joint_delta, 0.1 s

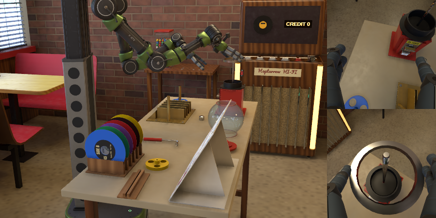R joints -16 36 82 44 -79 70, 762 66 329, 71 27 -65, 39 -92 5, 126, tips 0 -64 146, 12 84 141, -12 80 143. L joints 14 4 118 54 -91 66, 601 223 253, 74 -10 -67, -13 -99 0, 126, tips 0 74 145, 12 -72 147, -12 -72 147. Torso joints 688. Base. Camera 420 -2177 690, -3 96 -28, 100 2 -2

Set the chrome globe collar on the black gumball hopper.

R500467447515563437489t500511502i500500500m500483506 Lt500500500i500500500m500500500 B500500500
